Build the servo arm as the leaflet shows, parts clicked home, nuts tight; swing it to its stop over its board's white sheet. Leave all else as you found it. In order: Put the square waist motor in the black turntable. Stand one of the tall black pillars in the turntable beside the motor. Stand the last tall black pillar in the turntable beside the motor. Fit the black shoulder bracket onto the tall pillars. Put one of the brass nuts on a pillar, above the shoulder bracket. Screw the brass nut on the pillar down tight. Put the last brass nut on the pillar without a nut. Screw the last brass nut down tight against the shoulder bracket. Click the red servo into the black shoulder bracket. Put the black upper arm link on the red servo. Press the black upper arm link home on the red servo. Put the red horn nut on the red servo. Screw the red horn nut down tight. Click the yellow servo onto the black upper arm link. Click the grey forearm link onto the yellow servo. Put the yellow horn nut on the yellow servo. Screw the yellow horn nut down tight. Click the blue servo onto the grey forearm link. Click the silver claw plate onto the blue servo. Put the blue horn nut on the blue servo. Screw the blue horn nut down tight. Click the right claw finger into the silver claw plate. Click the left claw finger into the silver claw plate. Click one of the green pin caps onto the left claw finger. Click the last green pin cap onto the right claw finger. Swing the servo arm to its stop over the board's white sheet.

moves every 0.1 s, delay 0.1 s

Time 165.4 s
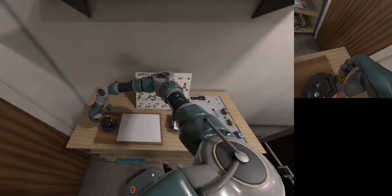C550 R422648329500600501412501452019t514530624i524564626m506564626r490540560l479539554e519578335 E471550

R500499498500531501500i498493498e507489503
R500499497500530500500t502509498i498495499m500494498r500501498l500501499e508506500
R500500497500533500500t502511497i498494498m500493497r500501498l500501499
R500500498500536500500t503512497i499493498m500492497
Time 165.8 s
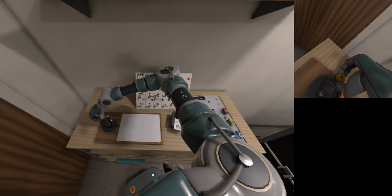C550 R422648330501600501400501498018t514530624i524564626m506563626r490541557l479540552e523574336 E471550

R499499498500540500500t503513496r499501499l500501499
R499499498500545500500r499501499
R498499498501549500500i498492498l500501500
R498499498501552500500e466521486
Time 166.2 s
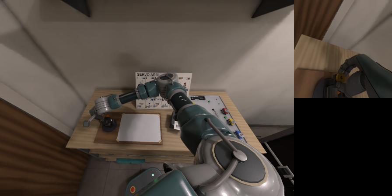C550 R422648330500600500417500555018t515530624i525564625m505563626r490542556l478541551e522583334 E471550

R498499498501553500500
R498499498500552499500e456511482
R498498498500552499500
R498498498500553499500e456510475
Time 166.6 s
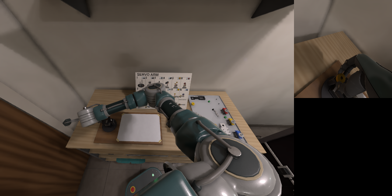C550 R422648330499600500489500599018t514529624i524562625m505562626r490543556l478542551e502592325 E471550

R498498498500553499500e457507473
R499499498500552499500e458495477
R499499498500552499500e459481481
R499498498500544499500e466479485
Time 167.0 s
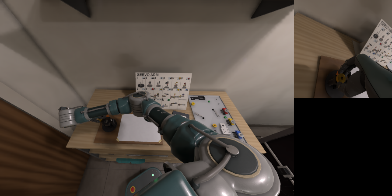C550 R422648330500600501562500578018t514530624i524562625m505563626r490543556l478542551e485591316 E471550

R499498498500524499500
R499498498499508500500
hold
hold
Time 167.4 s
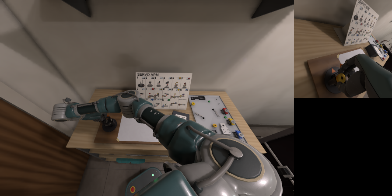C550 R422648329500600501583499555018t513530624i524563626m505563626r490543556l478542551e482588314 E471550

R499498498500498499500t503508498i499496499m500495498
R499497498500496499500t501501500i500499500m500499500
R499497498499490500500t500499500i500501500m500501500
R499497498499482500500t500498500i500501500m500501500
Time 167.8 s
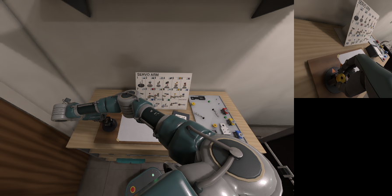C550 R422648329501600501582499557019t514530624i524563626m505564626r490543556l478542551e482588314 E471550

R500497498499471500500t500498500i500502500m500502500e515491516
R500499498500463499500t500497500i500503500m500501499
R501500498500461499500t500496500i500505500m500504499r500499502l500499502
R501501498499461499500t501497500m501504499r500499504l501497503
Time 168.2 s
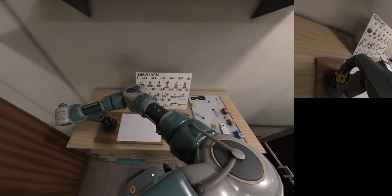C550 R422647329500600501553499585024t513527624i524565626m505566626r490543556l478542551e488585320 E471550

R502502498499461500500m501502499r501497505l501498505e526487519
R501501499500464500500r500499506l500499503
R501500499500478500500r500500504l500500502
Rr500500504l500500502
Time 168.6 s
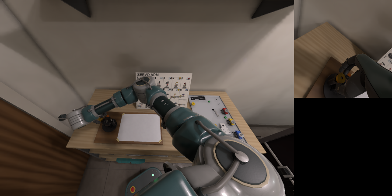C550 R422648330500600501494499600030t514524624i524569626m506569625r490540562l478539556e500580329 E471550

Rr500500502
R499500498r500500502
Rt501502500i500495499m500498500r500500502l501500503
Rt501507500i500489499m500492500
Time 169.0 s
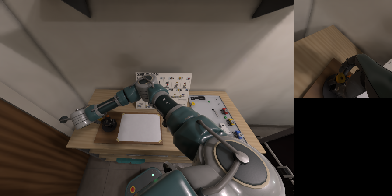C550 R422648329500600501492499600030t514524624i524569626m506569625r490540565l478539557e500580329 E471550

Rt501511500i500488499m500489500
Rt500510500i499495500m500490500
Rt500504499i499498499m500499499r500500499
Rt502517494i498493497m500494496r500500497l500500498
